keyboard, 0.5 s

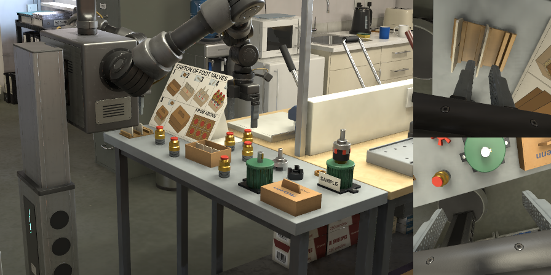R 116 523 1937, 0 100 0, 55 0 -83, 110. L -281 657 2546, 0 100 0, 80 0 61, 22. Base. Camera 754, 0 29 96, 100 -1 0

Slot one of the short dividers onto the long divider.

L> a12 f14 w13
